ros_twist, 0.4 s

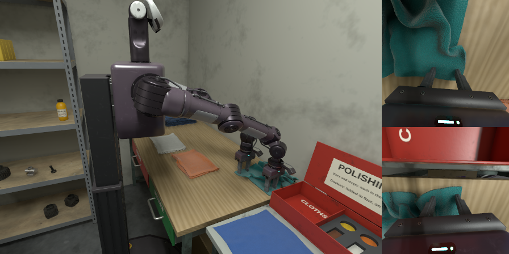R 641 -156 836, 0 0 -100, -97 -25 0, 48. L 591 17 836, 0 0 -100, -97 -22 0, 48. Base. Camera 9 -819 1441, 28 90 -34, 96 -29 3

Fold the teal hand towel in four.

right_twist: {linear: {x: -0.001, y: 0.001, z: -0.002}, angular: {x: -0.02, y: 0.00, z: 0.00}}
right_gripper: {position: 0.043}
left_twist: {linear: {x: 0.002, y: -0.002, z: -0.002}, angular: {x: 0.00, y: 0.00, z: 0.00}}
left_gripper: {position: 0.044}
cmd_vel: {linear: {x: 0.000, y: 0.000}, angular: {z: 0.000}}
